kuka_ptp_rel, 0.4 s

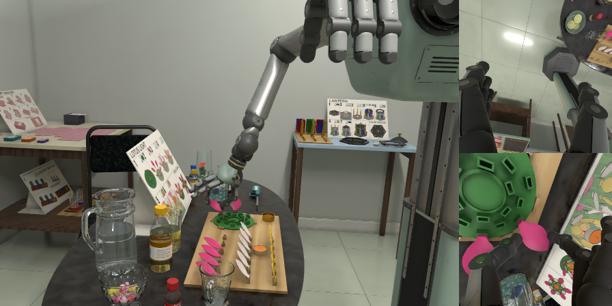R joints 59 75 -122 101 -4 -27 88, 398 -467 59, 42 -7 -91, 90 20 40, 37, tips 0 -29 145, 23 94 136, 0 25 146, -23 93 136. L joints 4 134 5 123 -69 40 -138, 376 413 550, 0 0 -100, 0 -100 0, 126, tips 0 76 145, 23 -74 147, 0 -74 147, -23 -74 147. Torso joints 881. Base. Camera 537 823 530, -14 -97 -22, -99 13 3

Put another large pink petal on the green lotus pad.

R: PTP_REL {A1 -0.71, A2 -0.79, A3 -0.09, A4 -0.92, A5 0.76, A6 0.16, A7 0.12}
R: GRIP(21.8)
